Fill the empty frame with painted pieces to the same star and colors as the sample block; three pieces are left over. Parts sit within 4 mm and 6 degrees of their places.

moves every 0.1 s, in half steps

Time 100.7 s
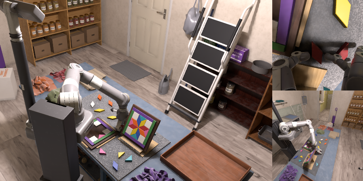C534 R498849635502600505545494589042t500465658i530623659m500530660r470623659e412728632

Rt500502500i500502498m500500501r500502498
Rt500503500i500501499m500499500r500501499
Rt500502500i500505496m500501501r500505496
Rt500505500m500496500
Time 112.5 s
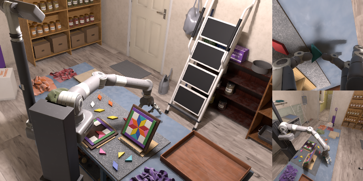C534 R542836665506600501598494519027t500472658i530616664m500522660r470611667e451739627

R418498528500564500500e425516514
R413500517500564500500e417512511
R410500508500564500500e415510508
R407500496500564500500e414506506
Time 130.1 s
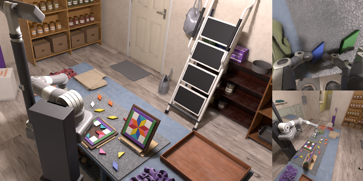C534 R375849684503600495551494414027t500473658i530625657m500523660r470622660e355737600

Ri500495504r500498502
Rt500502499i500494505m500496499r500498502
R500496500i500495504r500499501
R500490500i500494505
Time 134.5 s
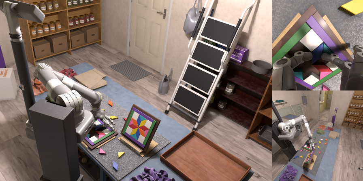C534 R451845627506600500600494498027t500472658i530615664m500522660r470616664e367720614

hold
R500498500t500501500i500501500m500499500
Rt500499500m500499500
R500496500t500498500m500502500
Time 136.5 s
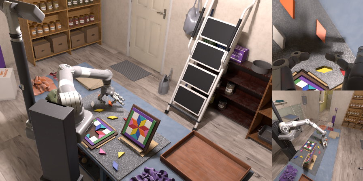C534 R466838695506600499600494500046t500464658i530625657m500533660r470625657e397728628

R519514591
R513522569
R508530545
R503524521
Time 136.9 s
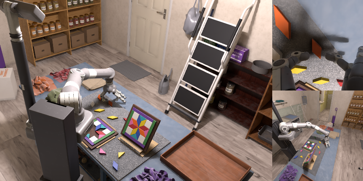C534 R468842707506600499600494500046t500464658i530625657m500533660r470625657e415737631

R501510506
hold
hold
R500510500
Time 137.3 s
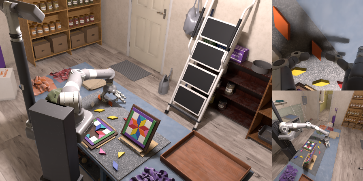C534 R468844708506600500600494500046t500464658i530625657m500533660r470625657e415738631

R498520501500498500500i500497502m500498499r500497503
R499522498t500502500i500500499m500497500r500500501
R500518500t500500501i500499500m500498499r500499501
R500514500t500500499i500498502m500499500r500498502
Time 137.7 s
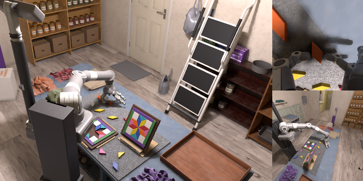C534 R468848708506600500600494501043t500465658i530623658m500531659r470623659e417740630

R500508500t500498500i500502499r500501499
Rt500499500i500499501m500499500r500500499
Ri500496503r500499501
Ri500494505r500498501
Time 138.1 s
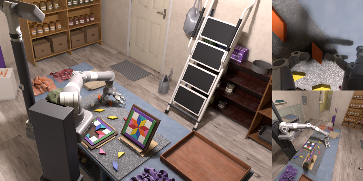C534 R468849708506600500600494501043t500464658i530621660m500530659r470620661e418741630

Rt500501500m500499500
Rt500499500i500505496m500500501r500505496
Rt500501500i500503498m500499500r500502498
Rt500502500i500505496m500497501r500504497
Rt500504500m500495500
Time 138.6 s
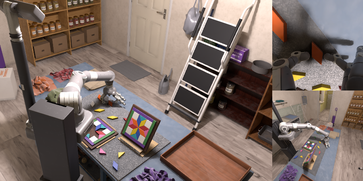C534 R468849708506600500600494501042t500464658i530623659m500529660r470623659e418741630

Ri500502498m500495500
Rt500506500m500495500
Rt500506500m500495500
Rm500495500
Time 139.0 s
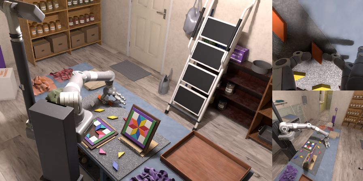C534 R468849708506600500600494501030t500470659i530625657m500523660r470625657e418741630

Rt500504499m500495500
Rt500499499m500499500
Rt500501498i500496503m500497498r500498502
Ri500493506r500496504
Rt500502499i500493506m500496498r500494505
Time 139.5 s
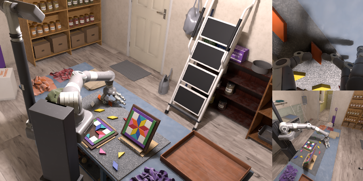C534 R468849708506600500600494501027t500471658i530623659m500521660r470624658e418741630

R500498500t500502500i500493505r500495504
R500496500i500493505r500496503
R500490500i500494504r500495503
R500480500i500496503r500495504e489494501
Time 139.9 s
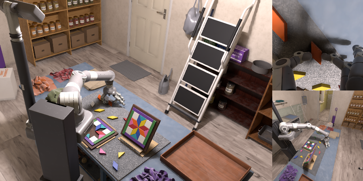C534 R468848708506600500600494501027t500471658i530614665m500521660r470617663e417740630

R500464500r500494504
R499452494
R497458475
R492474451
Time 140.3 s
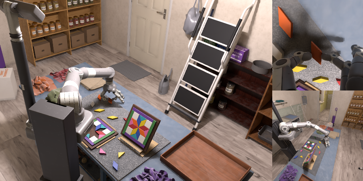C534 R468839706506600501600494501027t500471658i530611667m500521660r470610668e410734631

R487484426e423468488
R484486410
R482486398497502499500
R482488389
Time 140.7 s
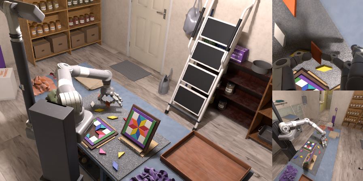C534 R464836687506600501600494501027t500471658i530611668m500521660r470610668e393725627

R482492380e432462473
R481492378
R480496379e447468472
R480500381498502501500e451474472
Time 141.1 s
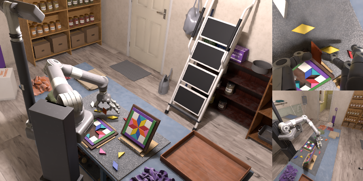C534 R460834660506600501600494500027t500471658i530611668m500521660r470610668e379716621

R482504380e462480476
R482504380e467482478
R480508379e466492476
R480512381e470498479
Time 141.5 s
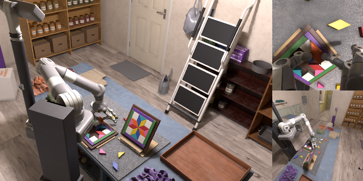C534 R455835633506600501600494500027t500471658i530611668m500521660r470610668e370712615

R479514383497502499500e472508478
R483514391e475516481
R486518411
R492522442
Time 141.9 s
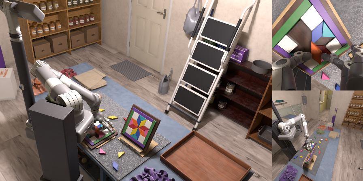C534 R451838611507600500600493499027t500471658i530611668m500521660r470610668e364715611

R496520469
R498510487
hold
hold
